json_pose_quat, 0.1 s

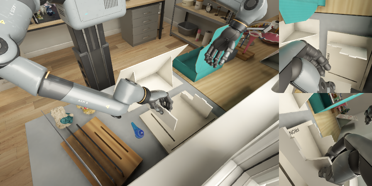R 539 -15 149, 45 14 -88, -6 99 13, 0, tips 17 40 123, 24 56 125, 6 56 124, -13 55 121. L 590 249 299, 28 -77 -57, 63 -29 72, 24, tips 17 -26 123, 25 -67 125, 6 -67 125, -14 -67 121. Base. Camera 755 -336 665, -51 45 -73, 66 75 0
{"right": {"position": [0.539, -0.015, 0.149], "rotation": [0.232, -0.016, 0.970, 0.069], "gripper": 0.000, "thumb": [0.017, 0.040, 0.123], "index": [0.024, 0.056, 0.125], "middle": [0.006, 0.056, 0.124], "ring": [-0.013, 0.055, 0.121]}, "left": {"position": [0.590, 0.249, 0.299], "rotation": [0.464, 0.803, 0.371, -0.038], "gripper": 0.024, "thumb": [0.017, -0.026, 0.123], "index": [0.025, -0.067, 0.125], "middle": [0.006, -0.067, 0.125], "ring": [-0.014, -0.067, 0.121]}, "base": [0.000, 0.000, 0.000]}

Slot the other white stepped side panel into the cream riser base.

{"right": {"position": [0.544, -0.012, 0.144], "rotation": [0.223, 0.033, 0.973, 0.048], "thumb": [0.024, 0.080, 0.100], "index": [0.022, 0.030, 0.112], "middle": [0.006, 0.045, 0.118], "ring": [-0.012, 0.049, 0.118]}, "left": {"gripper": 0.025, "middle": [0.006, -0.066, 0.124], "ring": [-0.014, -0.066, 0.121]}}
